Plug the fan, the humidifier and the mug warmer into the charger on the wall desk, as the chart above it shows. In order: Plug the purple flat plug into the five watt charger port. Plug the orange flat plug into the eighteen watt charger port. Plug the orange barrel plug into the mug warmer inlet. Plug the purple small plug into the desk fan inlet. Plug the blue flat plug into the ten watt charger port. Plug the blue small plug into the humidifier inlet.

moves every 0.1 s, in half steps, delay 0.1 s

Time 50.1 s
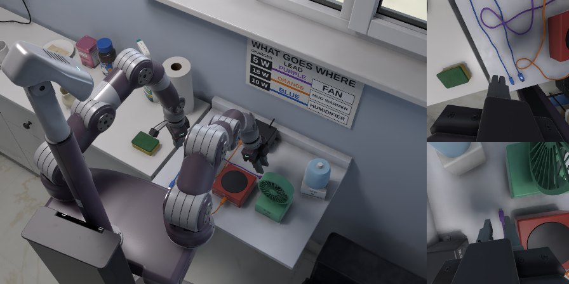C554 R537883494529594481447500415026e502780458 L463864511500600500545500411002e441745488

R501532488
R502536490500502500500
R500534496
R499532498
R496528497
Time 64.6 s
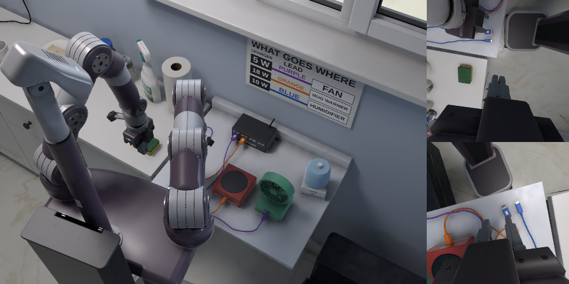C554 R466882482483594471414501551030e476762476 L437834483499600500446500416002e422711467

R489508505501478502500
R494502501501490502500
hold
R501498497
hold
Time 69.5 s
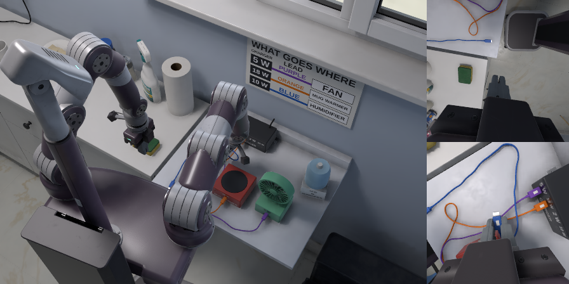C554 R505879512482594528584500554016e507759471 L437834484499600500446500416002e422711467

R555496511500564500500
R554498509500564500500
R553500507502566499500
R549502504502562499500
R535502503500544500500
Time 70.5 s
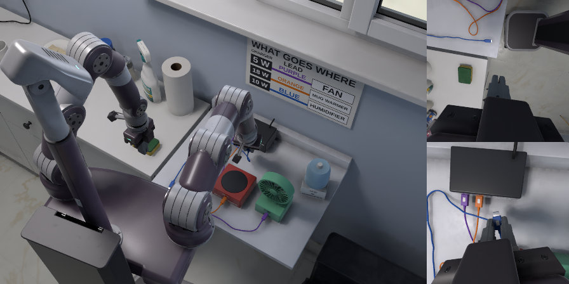C554 R526881516510594532595500468016e509763470 L437834484499600500446500416002e422711467

R513504500502520499500e487528475 Le500500500
R517506498500530500500e481540462 Le501502502
R516508496500534500500
R511504495
hold
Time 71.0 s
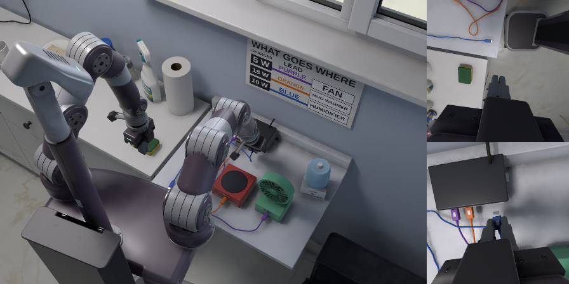C554 R531883516518594529585500447016e506770463 L437834483499600500446500416002e422711467

R499498498500502500500
hold
hold
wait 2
R497498499
hold
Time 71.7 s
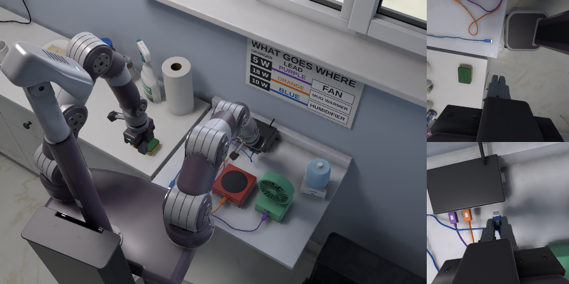C554 R531883516519594528584500446016e506770463 L437834483499600500446500416002e422711467

hold
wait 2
R500514500
R502530504
R505528506
R506516508
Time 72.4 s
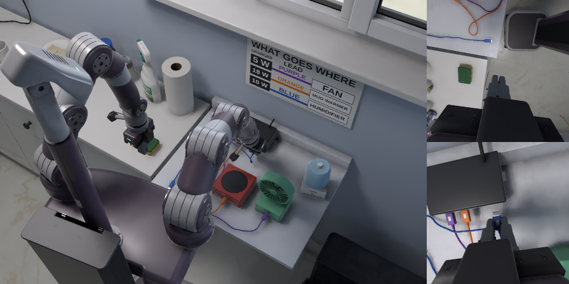C554 R532887517518594528584500446016e506775464 L437834483499600500446500416002e422711467

R503506505
hold
R499496498
hold
hold
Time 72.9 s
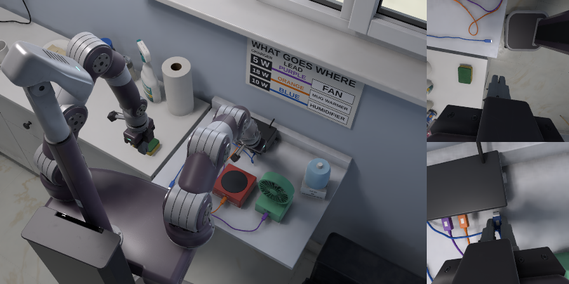C554 R533889518519594528584500446016e506777465 L437834483499600500446500416002e422711467

hold
R502500499
R503500501
R504500503
R505498506
R504498509
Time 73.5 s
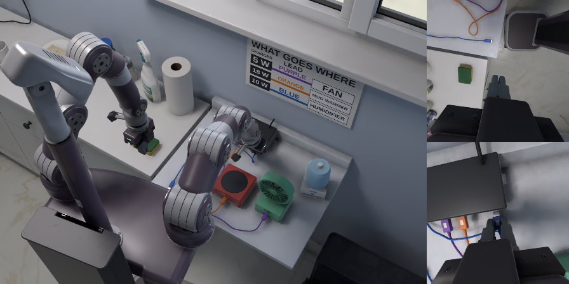C554 R534889519519594528584500446016e507778465 L437834483499600500446500416002e422711467

R505496511
hold
hold
hold
hold
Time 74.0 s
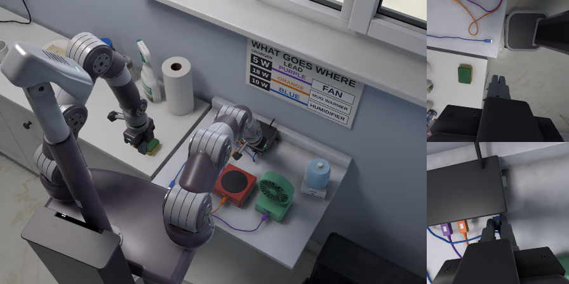C554 R534889520518595527584500446016e508778466 L437834484499600500446500416002e422711467

R507494510
R510494515
hold
hold
hold
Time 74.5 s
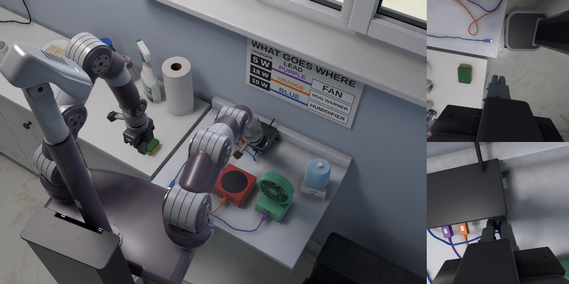C554 R535889521518595527584500446016e508779466 L437834483499600500446500416002e422711467

hold
R505494511
R508494512
hold
hold
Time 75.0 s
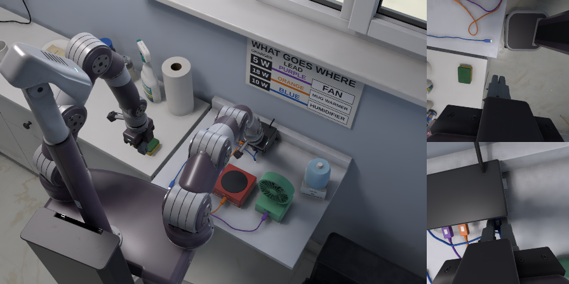C554 R535889521518595527584500446016e508780467 L437834483500600500446500416002e422711467

R503494505
R499494498
R498494496
hold
hold
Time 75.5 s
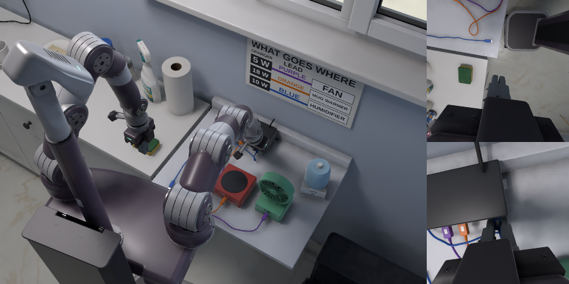C554 R535890521518594528584500446016e508779466 L437834484499600500446500416002e422711467

R499494498500500500514
R499494498500500500510
hold
R496498497
R496486496 L487500506
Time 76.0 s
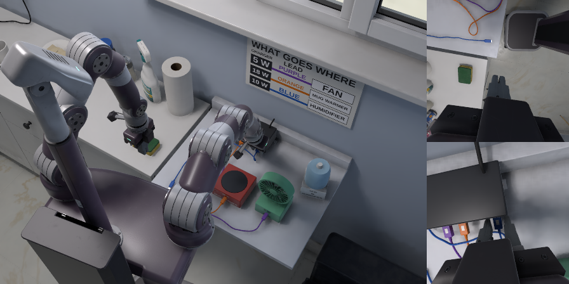C554 R535889521518594528584500446026e508778466 L437834483499600500446500416002e422711467

R493464490500498500500 L466498522
R482456487500490500500 L451498531
R470468484500476500500 L445498534
R462478488500468500500 L445498534
R461482488500462500500 L451498531
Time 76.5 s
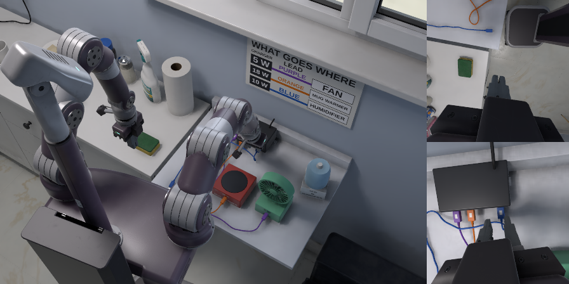C554 R530881518514594531591500459026e507767466 L425834492500600500446500416002e414711473

R455486487498454501500 L458498528
R450488485499446503500 L464498522
R442488482501440502500 L477498512
R438490480501436502500
R438492480501436502500
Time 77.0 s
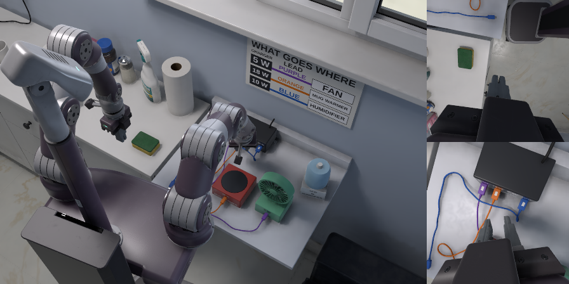C554 R516877514497594534600499510026e502767456 L418834497500600500446500416002e408711476

R440494479500436500500
R439496477500434500500
R437496478498434501500
R439496477498434501500
R441496476499434503500
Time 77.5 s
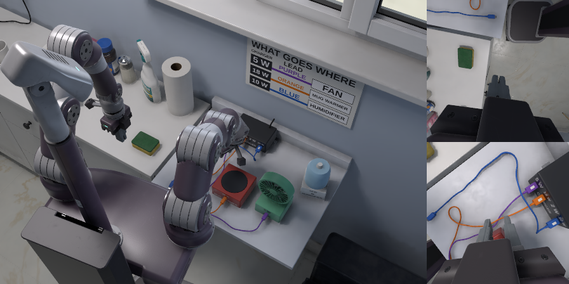C554 R499876508479594525575499566026e497768452 L418834497499600500446500416002e409711475

R441498476499436503500
R442500473500436500500
R442500473500436500500
R443498475498436501500
R445500476498436501500
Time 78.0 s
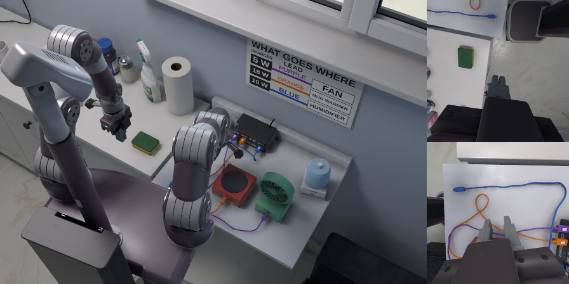C554 R483876502468594508523500597026e492769453 L418834497499600500446500416002e409711475

R447500475501436502500
R447502475501436502500
R450502476498436501500
R451504478498436501500e468504525
R453506477500438500500e465496533 Le502498504
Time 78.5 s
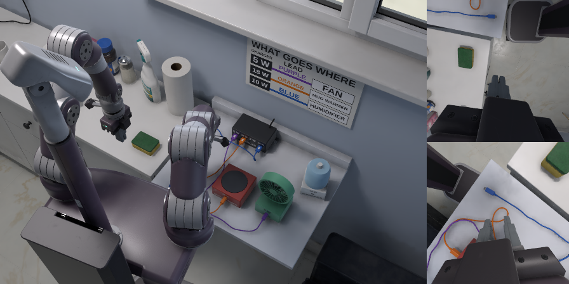C554 R469877496469594487461500592026e483771458 L418834497499600500446500416002e409711476

R454510476500438500500e461502529
R458512479500438500500e460510522
R462514481500440500500e459514521
R467518483500444500500e461516520
R475516486498456501500e470514515
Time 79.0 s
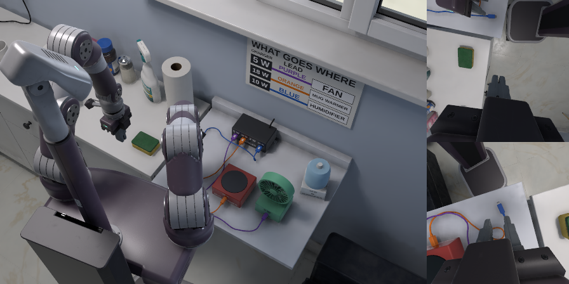C554 R457882490482594471416501555026e472773464 L418834497499600500446500416002e409711476

R484510490500470500500e479510511
R493506495501484502500e489504505
hold
R501498497
hold
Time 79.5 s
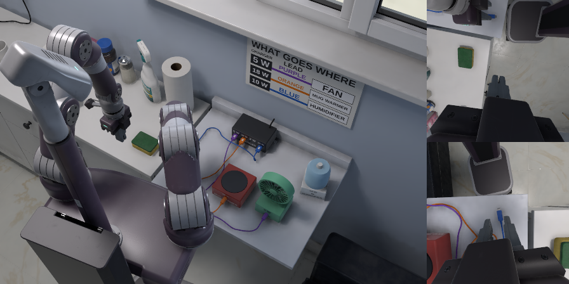C554 R455884489486594469409500542026e469774466 L418834497499600500446500416002e409711475

hold
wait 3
R503498496
hold
hold
hold
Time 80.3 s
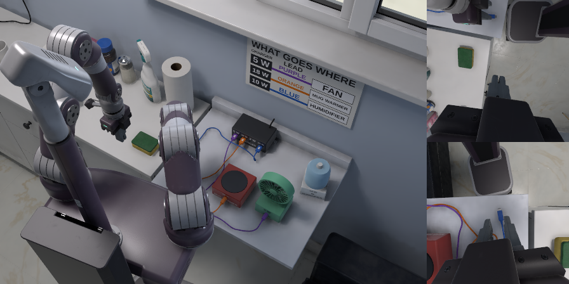C554 R455883489486594469409500542026e469774465 L418834497499600500446500416002e409711475

R494522496
R487544493500502500500
R490548494
R495542498502502499500
R499534498
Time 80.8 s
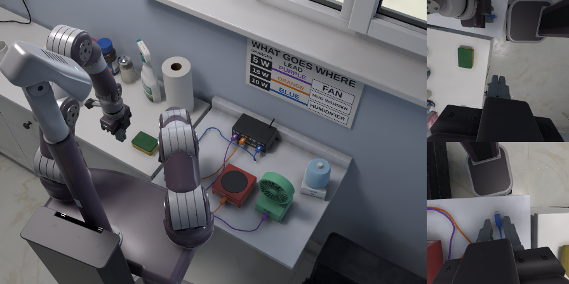C554 R453893488486594469410501543026e468783466 L418834497499600500446500416002e409711475

R501522497
R501510497
hold
R501504497500500500474
hold
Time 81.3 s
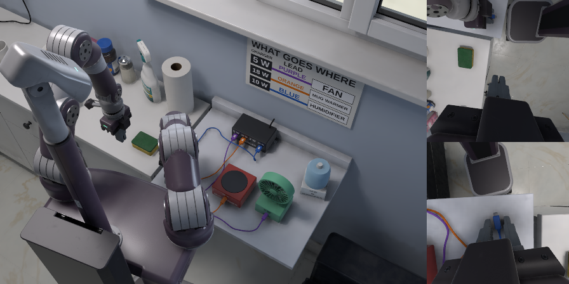C554 R453896488485594469410500543019e468785466 L418834497499600500446500416002e409711476

hold
hold
hold
hold
R505478502500510500500
R508454507500522500500
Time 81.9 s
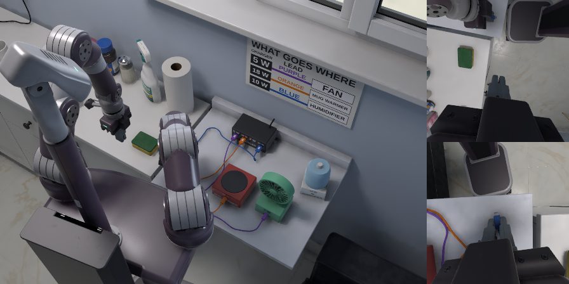C554 R453894489484594470411500546012e469784466 L418834497499600500446500416002e409711476

R512446519500540500500
R517454529500558500500
R521460537500566500500
R522462538498568501500
R522464538498568501500
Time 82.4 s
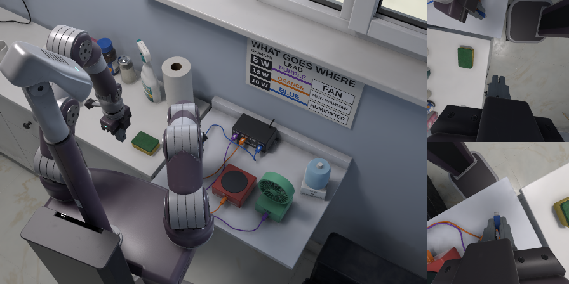C554 R458882498471594482447500585012e476772466 L418834497499600500446500416002e409711475

R520466539500566500500
R520468539502566499500
R522468540502568499500
R524470539501568502500
R524472539501566502500
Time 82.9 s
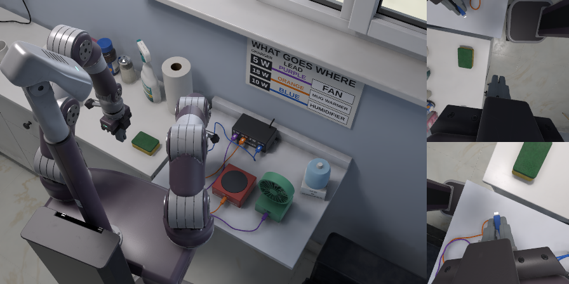C554 R464874510466594504511500599012e482764465 L418834497499600500446500416002e409711475

R525474541502566499500
R525472541502568499500
R526472538500568500500
R528474538500566500500
R528474538500566500500
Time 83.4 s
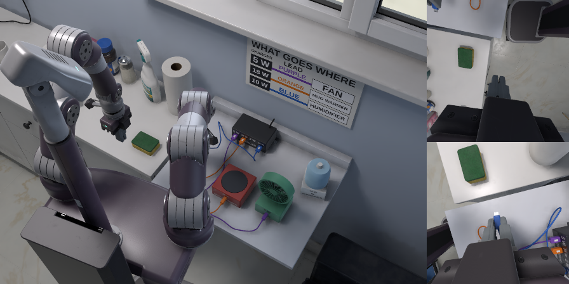C554 R472867521475594523569500572012e483758464 L418834497499600500446500416002e409711475

R529474539502568499500
R528474538502568499500
R526476534500564500500
R522480525500550500500
R515486517500536500500
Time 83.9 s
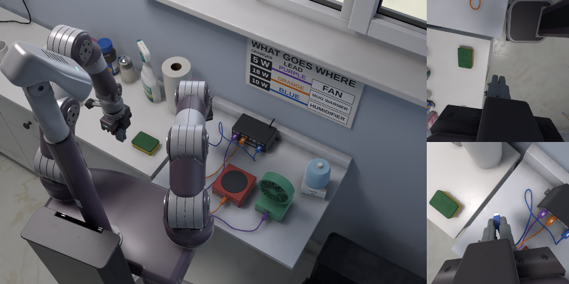C554 R479861531493594534598500521012e482751468 L418834497499600500446500416002e409711475

R509492509500520500500
hold
R501496497502502499500
hold
hold
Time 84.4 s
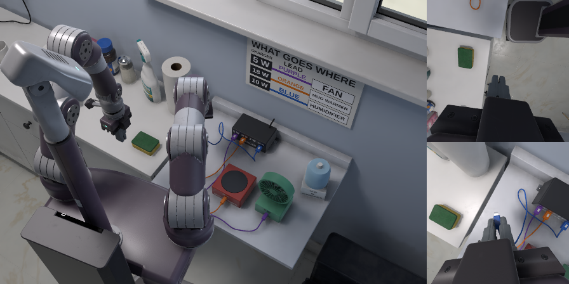C554 R480859533496594535599500512012e481750469 L418834497499600500446500416002e409711475

B500499499
B501494491
B503485476
L507498496500500500500 B505475459
B506466446
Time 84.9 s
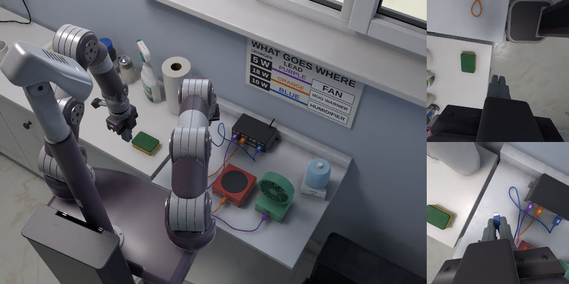C554 R494859528499594535600499505012e492751464 L430834497500600500440500420002e420711475

R509500496 B506461439
B506460437
B506462439
B506466446
B505474458
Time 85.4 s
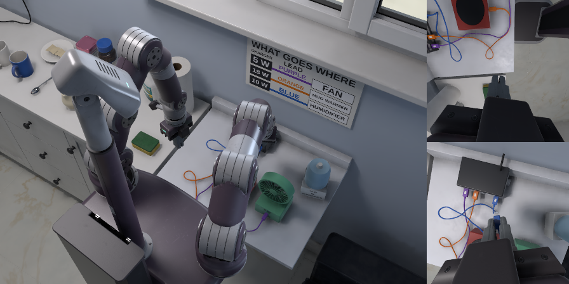C554 R543860502506594534598500482012e524750441 L473834487499600500423500436002e457711469

B503484475
B501494490
hold
hold
hold
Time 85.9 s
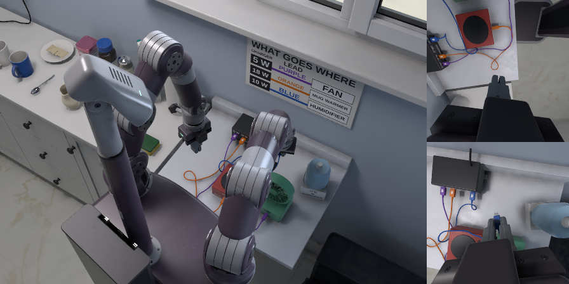C554 R550860497508594534598500478012e530751436 L480834484500600500420500439002e464711467

hold
hold
hold
hold
hold
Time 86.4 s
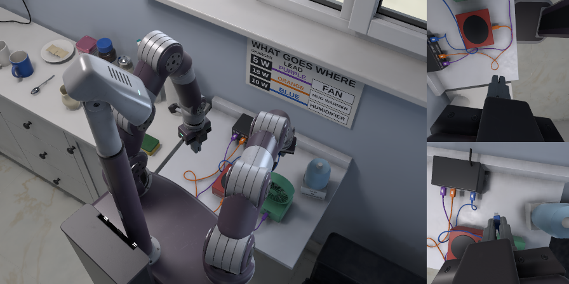C554 R551860497508594534597500478012e530751436 L480834484500600500420500439002e464711467

R514500479500502500500 L526504498496496497532
R531500460 L559510497495490494500
R541496444500502500500 L589514495491486491500
R543490434 L608518493490482489500
R540488428496498502500 L620520494489480487500
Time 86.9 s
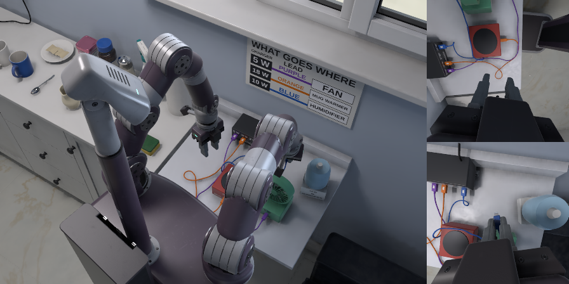C554 R559859486509594534597500476012e535748430 L498837484505600494427500432034e473717469

R538488425496494502500 L623520494488478486500
R541498426496494500500 L623520496487478484500
R545510430496496500500 L623520496489480483500
R548526440 L626520497489480483500
R548544449 L626520497491478482500
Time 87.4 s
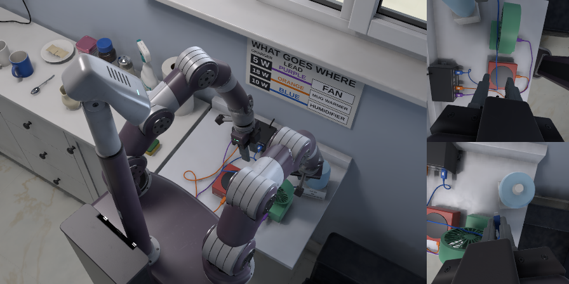C554 R571861467506595532598500480012e542748418 L532844483519597485442499419034e488731470

R551560463499506498500 L624520498491478482500
R553568476501510497500 L624520498490480480500
R552568483502510499500 L625518500492478479500
R549566482502510499500 L623518499493478481500
R540552482503508496500 L618518499495480480500
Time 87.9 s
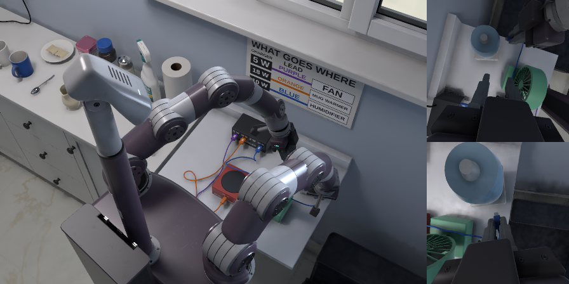C554 R586879460508595531596501473012e552767415 L567850482536592483459499409034e501749469

R528536484503506496500 L609516499495482482500
R513518489 L585510500497484486500
L558506500498488487500
L528502502
L507498501
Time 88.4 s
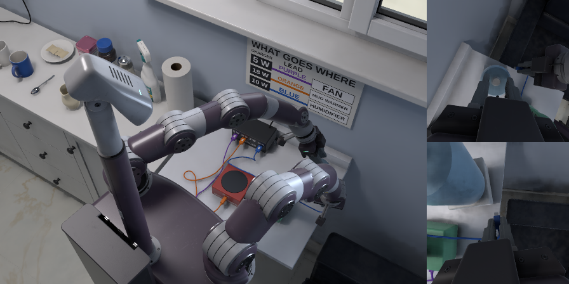C554 R590885458510594532596500470012e554772413 L587853482547587485470500405034e506765467

hold
hold
hold
hold
R480506510500502500500 L496516500
R461516520 L492532502
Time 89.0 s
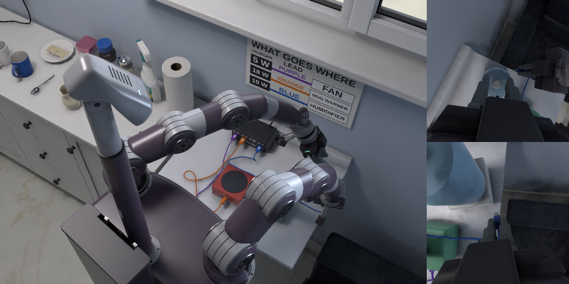C554 R590885458510594532595500470012e553773414 L588853482548587485470500405034e506767467

R453522522500502500500 L492532502
R454520521500502500500 L496522500
R464516522 L497512499
R478512522
R489506514
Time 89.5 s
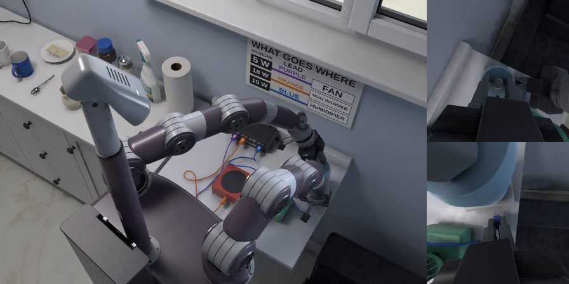C554 R579890464511594532595500469012e548777419 L587858482548586485470500405034e506771468

hold
R500498500
R500498500500502500500
hold
hold
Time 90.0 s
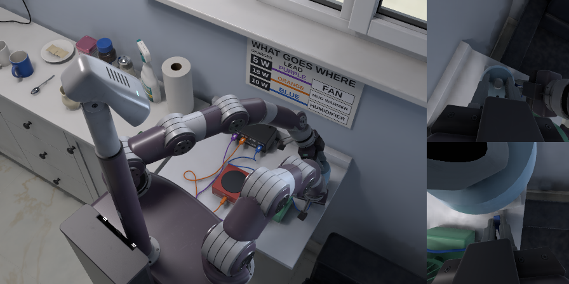C554 R578891465511594532595500468012e548777420 L587858482548586485470500405034e506771468

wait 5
R502498504
R504500504
R504500507
R504498509
R504498513
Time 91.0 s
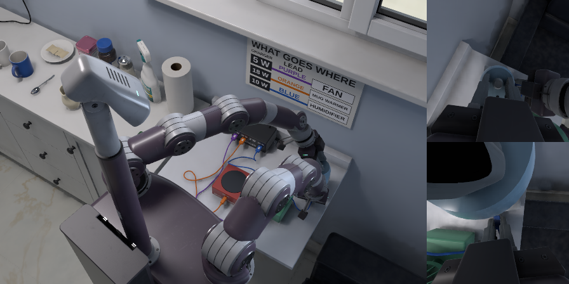C554 R579891466511594532595500468012e548777421 L587858482548586485470500405034e506771468

R505498515
R504498513
hold
hold
hold
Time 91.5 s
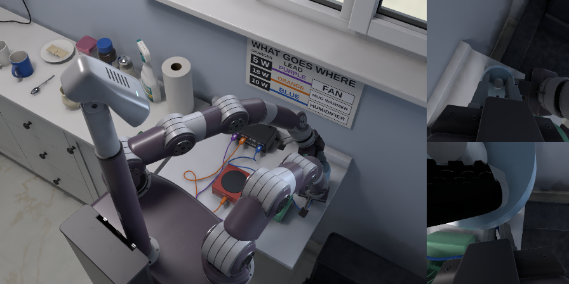C554 R579891468510594531595500468012e549777422 L587858482548586485470500405034e506771468

R504498512
R505498515
R506498517
hold
hold
hold
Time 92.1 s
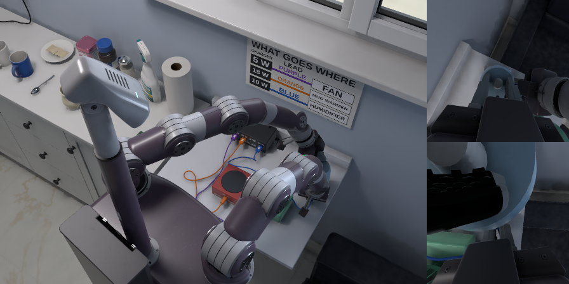C554 R579891468510595530595500468012e550777423 L587858482548586485470501405033e506771468

R502498508
R500498500
R499498498
hold
hold
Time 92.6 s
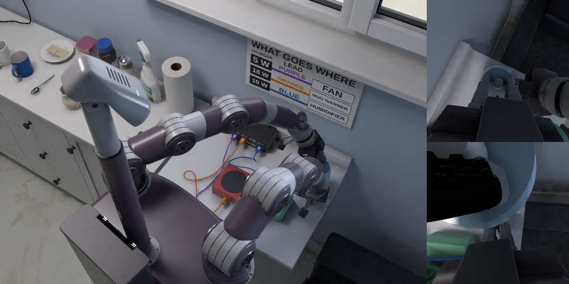C554 R579891468511594532595500468012e549777422 L587858482548586485470500405034e506771468

R499498498500500500515
R499498498500500500510
hold
R498500501
R497496499 L496510497
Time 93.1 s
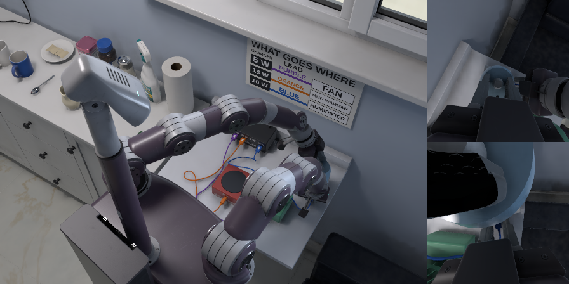C554 R579891468511594532595500468022e549777421 L587858482548586485470500405034e506771468

R496478493 L496492497
R496458487 L496470497500500500540
R496438475 L497442499500500500540
R497424463500500500540 L495432498500500500540
R500414455500500500540 L495438498500500500524
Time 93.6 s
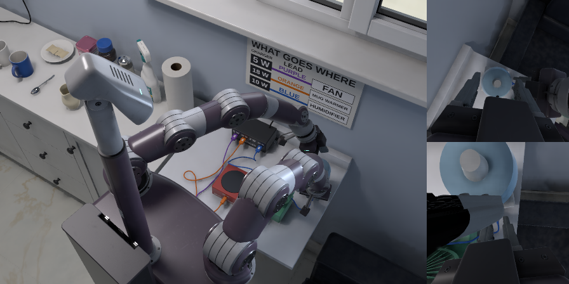C554 R579878463511594532595500468033e547764416 L587849482548587485470500405079e505761467

R504410451500500500540 L497456499
R504412451498500501533 L498476501
R504422455
R504440467
R499458476 L497498499
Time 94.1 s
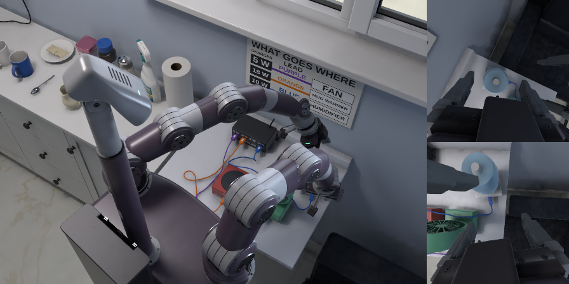C554 R581856451511594532595500468094e544744406 L587843482547587485470500405094e505757467

R498478487
R500492496
hold
hold
hold
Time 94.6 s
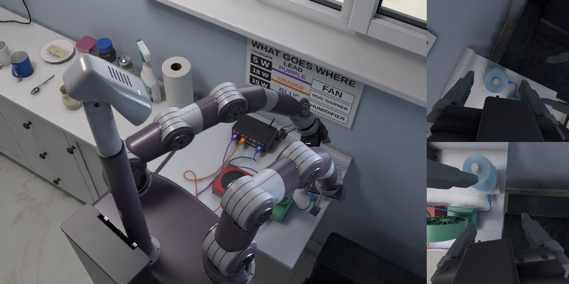C554 R581853450511594532595500468094e544742405 L587843482548587485470500405094e505757467

hold
R495498498
R495498498 L496498500
hold
hold
hold
